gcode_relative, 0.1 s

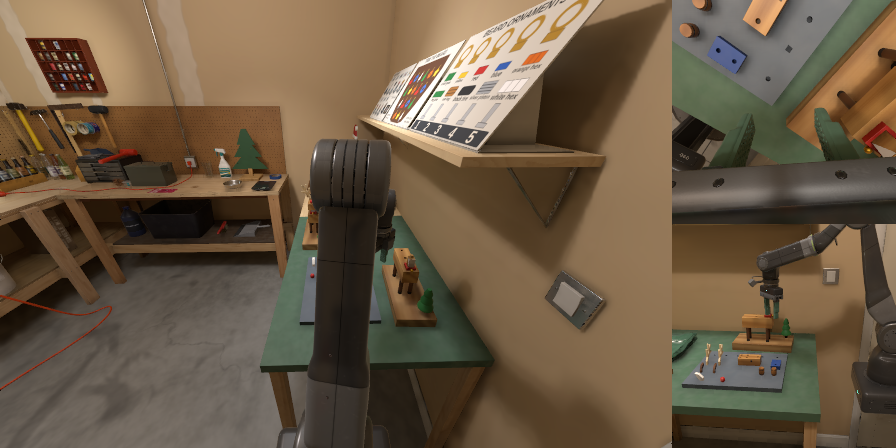R 531 -152 219, 0 -1 -100, 66 -75 1, 58. Base. Camera -77 -2 693, 88 -2 -47, -2 -100 0

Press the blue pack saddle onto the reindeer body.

G91 G1 X-4.6 Y17.9 Z-13.8 A0.0 B-0.1 C6.2 S57.9
